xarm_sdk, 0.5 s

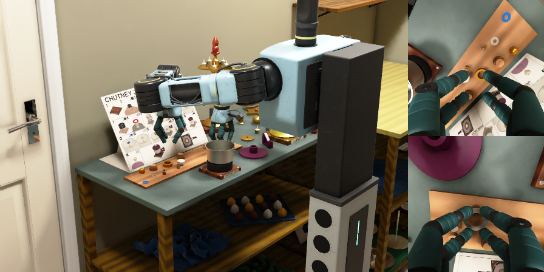R 494 -134 41, 0 0 -100, -13 99 0, 8, tips 19 -12 131, 19 13 131, -19 12 131, -19 -12 131. L 503 120 129, 0 0 -100, 79 61 0, 20, tips 19 18 131, 19 -18 131, -19 -18 131, -19 18 131. Base. Camera -919 1446 887, 64 -67 -36, -73 -69 -1
right.set_servo_cartesian([493.5, -134.3, 40.9, 179.9, 0.1, -172.5])
right.set_gripper_position(62)
right.move_thumb(19.4, -11.6, 130.7)
right.move_index(18.6, 12.8, 131.3)
right.move_middle(-18.6, 12.4, 131.0)
right.move_ring(-18.6, -12.4, 131.4)
left.set_servo_cartesian([503.1, 120.2, 128.6, 179.9, 0.1, 127.6])
left.set_gripper_position(150)
left.move_thumb(18.7, 17.5, 131.0)
left.move_index(18.6, -18.4, 131.2)
left.move_middle(-18.6, -17.8, 130.9)
left.move_ring(-18.6, 18.2, 131.3)
base.move(0.0, 0.0, 0.0)

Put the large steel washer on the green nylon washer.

right.set_servo_cartesian([448.2, -79.6, 115.0, 179.8, 0.2, -164.5])
right.set_gripper_position(0)
right.move_thumb(19.0, -7.1, 129.2)
right.move_index(18.6, 3.0, 127.5)
right.move_middle(-18.6, 2.8, 127.1)
right.move_ring(-18.6, -1.4, 126.7)
left.set_servo_cartesian([503.1, 120.3, 128.6, 179.9, 0.1, 127.6])
left.set_gripper_position(151)
left.move_thumb(18.7, 17.8, 131.0)
left.move_index(18.6, -18.3, 131.3)
left.move_middle(-18.6, -17.7, 131.2)
left.move_ring(-18.6, 18.1, 131.4)
